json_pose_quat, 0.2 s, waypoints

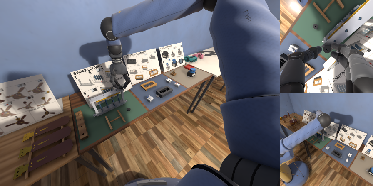R 703 -13 178, -1 0 -100, 45 90 0, 27, tips 0 -26 177, 15 24 178, -15 24 178. Base. Camera 138 -23 590, 73 -17 -66, -23 -97 0
{"arm": {"position": [0.703, -0.013, 0.178], "rotation": [0.003, -0.229, -0.973, 0.000], "gripper": 0.027, "thumb": [0.000, -0.026, 0.177], "index": [0.015, 0.024, 0.178], "middle": [-0.015, 0.024, 0.178]}, "base": [0.000, 0.000, 0.000]}

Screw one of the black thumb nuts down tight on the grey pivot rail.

{"arm": {"position": [0.703, -0.012, 0.178], "rotation": [0.003, -0.026, -1.000, 0.000], "thumb": [0.000, -0.025, 0.177]}}
